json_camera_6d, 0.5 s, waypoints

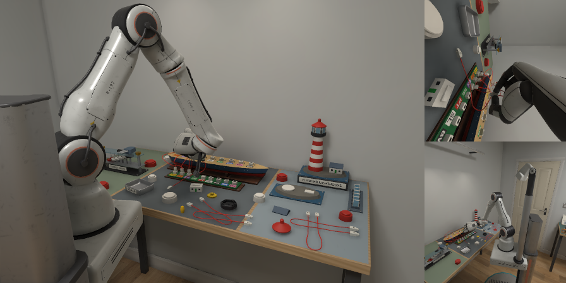R -75 66 1264, 26 34 90, -90 -27 36, 0, tips 23 53 154, 26 79 157, 9 64 89, -15 62 79, -32 59 72. Base. Camera 534, -2 -96 -29
{"arm": {"position": [-0.075, 0.066, 1.264], "rotation": [-0.361, 0.903, -0.234, -0.896, -0.266, 0.357], "gripper": 0.000, "thumb": [0.023, 0.053, 0.154], "index": [0.026, 0.079, 0.157], "middle": [0.009, 0.064, 0.089], "ring": [-0.015, 0.062, 0.079], "little": [-0.032, 0.059, 0.072]}, "base": [0.000, 0.000, 0.000]}

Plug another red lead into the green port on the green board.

{"arm": {"position": [-0.128, 0.013, 1.227], "rotation": [-0.721, 0.633, -0.283, -0.668, -0.525, 0.528], "gripper": 0.000, "thumb": [0.028, 0.076, 0.142], "index": [0.031, 0.058, 0.144], "middle": [0.009, 0.064, 0.088], "ring": [-0.014, 0.062, 0.078], "little": [-0.031, 0.059, 0.072]}, "base": [0.000, 0.000, 0.000]}
